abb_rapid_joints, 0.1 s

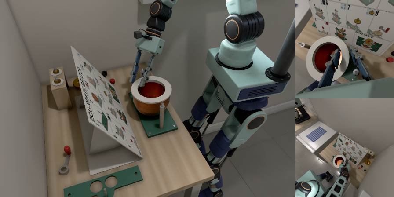R joints 80 31 59 138 38 15 72, 433 -28 142, 44 42 -80, 69 -72 0, 36. Torso joints 423. Base. Camera 574 720 758, -17 -70 -69, -97 24 0
MoveAbsJ [79.9,30.5,58.9,138.2,37.8,15.1,72.4], vmax, fine, tool0;
g_MoveTo 36.0;
Set_torso [422.6];
Set_base [0.0,0.0,0.0];

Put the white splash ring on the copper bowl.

MoveAbsJ [79.8,30.5,58.9,138.2,37.8,15.2,72.4], vmax, fine, tool0;
g_MoveTo 38.0;
